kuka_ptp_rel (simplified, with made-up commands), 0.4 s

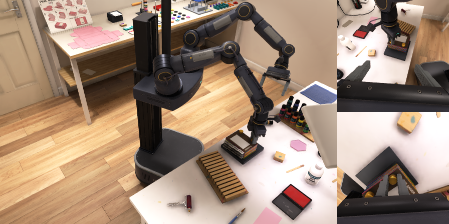R joints -30 85 -72 73 63 62 115, 582 -207 841, 0 0 -100, 50 -86 0, 20. L joints -3 54 2 67 28 63 69, 590 16 1014, -6 -72 -69, -98 17 -10, 110. Torso joints 572. Base. Camera 623 -1262 1826, -35 69 -64, 89 45 0

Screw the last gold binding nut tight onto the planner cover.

R: PTP_REL {A1 -0.20, A2 0.47, A3 -0.74, A4 0.00, A5 0.59, A6 0.58, A7 10.86}
R: GRIP(33.5)
